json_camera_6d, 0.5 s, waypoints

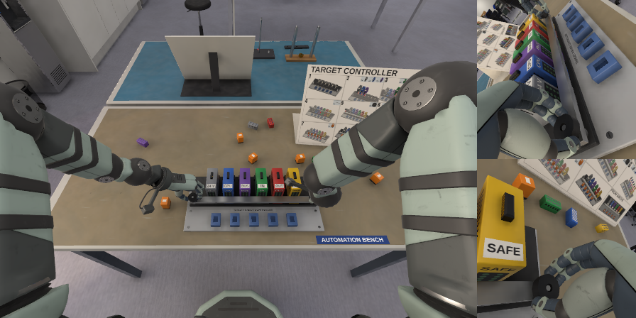R 244 121 684, -6 60 79, 67 -57 48, 22, tips 13 22 104, 20 57 105, 5 56 105, -8 36 46. L -149 121 684, 6 60 80, -95 27 -13, 23, tips 13 -23 104, 20 -59 105, 5 -58 106, -8 -36 47. Base. Head 0 53. Camera 1492, 0 -60 -80
{"right": {"position": [0.244, 0.121, 0.684], "rotation": [-0.740, -0.561, 0.371, 0.670, -0.566, 0.480], "gripper": 0.022, "thumb": [0.013, 0.022, 0.104], "index": [0.020, 0.057, 0.105], "middle": [0.005, 0.056, 0.105], "ring": [-0.008, 0.036, 0.046]}, "left": {"position": [-0.149, 0.121, 0.684], "rotation": [0.296, 0.753, -0.587, -0.953, 0.271, -0.133], "gripper": 0.023, "thumb": [0.013, -0.023, 0.104], "index": [0.020, -0.059, 0.105], "middle": [0.005, -0.058, 0.106], "ring": [-0.008, -0.036, 0.047]}, "base": [0.000, 0.000, 0.000], "head": [-0.002, 0.918]}

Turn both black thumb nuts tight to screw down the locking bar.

{"right": {"position": [0.242, 0.120, 0.684], "rotation": [0.265, -0.756, 0.598, 0.963, 0.242, -0.121], "gripper": 0.008, "thumb": [0.017, 0.043, 0.097], "index": [0.019, 0.046, 0.102], "middle": [0.005, 0.045, 0.100], "ring": [-0.008, 0.036, 0.046]}, "left": {"position": [-0.148, 0.120, 0.682], "rotation": [-0.717, 0.582, -0.383, -0.694, -0.547, 0.469], "gripper": 0.008, "thumb": [0.014, -0.043, 0.098], "index": [0.018, -0.048, 0.102], "middle": [0.005, -0.047, 0.101], "ring": [-0.008, -0.036, 0.047]}, "base": [0.000, 0.000, 0.000], "head": [-0.002, 0.917]}
